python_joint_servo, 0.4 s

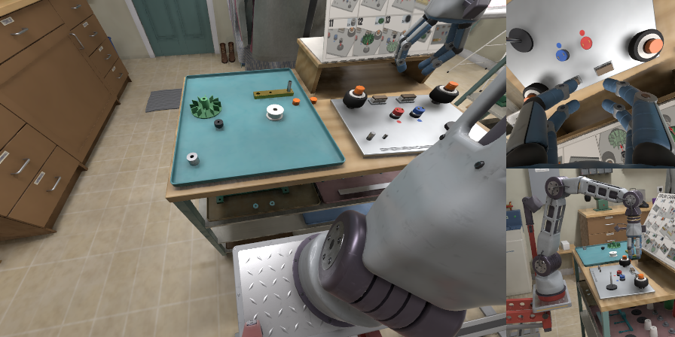R joints 37 13 94 0 73 -100, 721 -308 117, 0 -1 -100, 46 89 -1, 37, tips 18 -26 146, 18 26 146, -18 26 146, -18 -26 147. Torso joints 156. Base. Camera 318 179 317, 57 -9 -81, -16 -99 0
arm.servo_j([0.647, 0.232, 1.635, -0.006, 1.271, -1.740])
arm.gripper.move(0.037)
arm.move_thumb(0.018, -0.026, 0.146)
arm.move_index(0.018, 0.026, 0.146)
arm.move_middle(-0.018, 0.026, 0.146)
arm.move_ring(-0.018, -0.026, 0.147)
torso.move(0.156)
base.move(0.000, 0.000, 0.000)

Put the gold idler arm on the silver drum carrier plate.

arm.servo_j([0.462, 0.125, 1.775, -0.004, 1.244, -1.261])
arm.move_thumb(0.018, -0.026, 0.147)
arm.move_index(0.018, 0.027, 0.147)
arm.move_ring(-0.018, -0.025, 0.146)
